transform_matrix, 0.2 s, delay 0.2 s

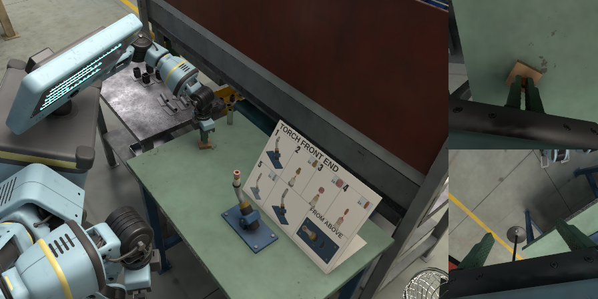R 278 -414 285, 0 0 -100, 0 100 0, 110. L 501 319 32, 0 -1 -100, 31 -95 1, 9. Base. Camera 380 -843 1090, 13 71 -69, 99 -17 0
right matrix: -1.000 0.000 0.000 0.278 0.000 1.000 0.000 -0.414 0.000 0.000 -1.000 0.285; gripper: 0.110
left matrix: 0.951 0.309 0.002 0.501 0.309 -0.951 -0.011 0.319 -0.001 0.011 -1.000 0.032; gripper: 0.009
base: 0.000 0.000 0.000

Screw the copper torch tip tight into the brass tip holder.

left matrix: 0.951 0.309 0.003 0.501 0.309 -0.951 -0.011 0.319 0.000 0.011 -1.000 0.046; gripper: 0.000
